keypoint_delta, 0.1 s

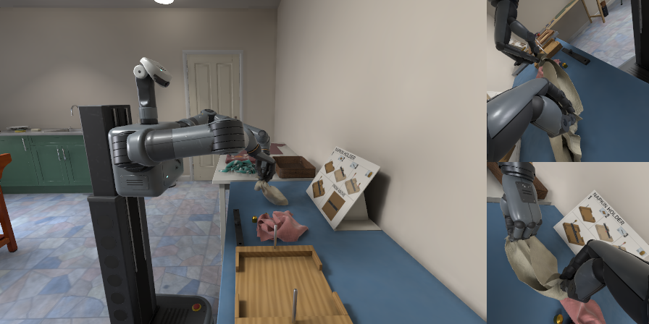R 98 339 1037, 0 100 0, 93 0 36, 0, tips 15 34 122, 23 45 123, 6 45 123, -13 48 121. L 96 415 1210, 1 100 0, 4 0 100, 0, tips 19 -40 121, 24 -54 123, 6 -45 124, -13 -48 121. Base. Camera 502, 0 25 97, 100 0 0

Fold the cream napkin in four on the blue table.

R501501501499500499499501499t505525490i499484492m500493496r500501500 L501485519498501498503500498t501478490i499512495m500508495r500500500 B500500500
